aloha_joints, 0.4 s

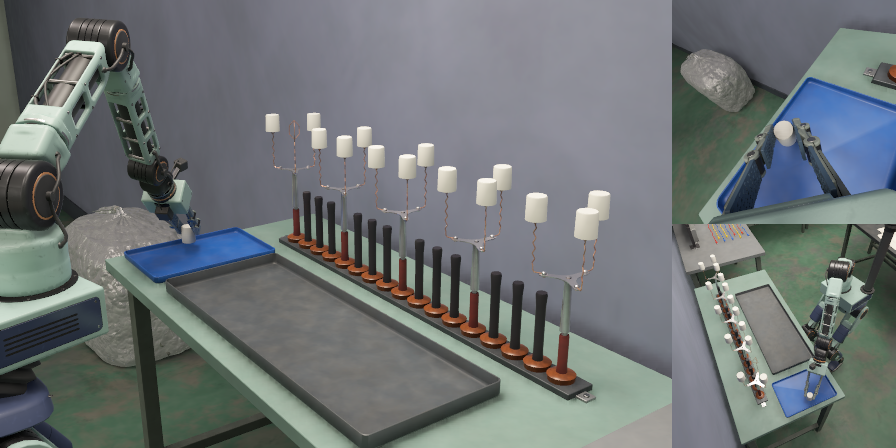R joints -30 53 5 96 13 -14 -14, 627 392 65, 59 38 -71, 53 -85 -1, 32. Torso joints 302. Base. Camera -505 -1156 696, 70 64 -32, 67 -74 -2
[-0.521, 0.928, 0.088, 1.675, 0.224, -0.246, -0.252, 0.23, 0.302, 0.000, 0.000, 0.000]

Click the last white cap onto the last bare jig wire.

[-0.547, 0.740, 0.009, 1.692, 0.268, -0.068, -0.248, 0.00, 0.302, 0.000, 0.000, 0.000]
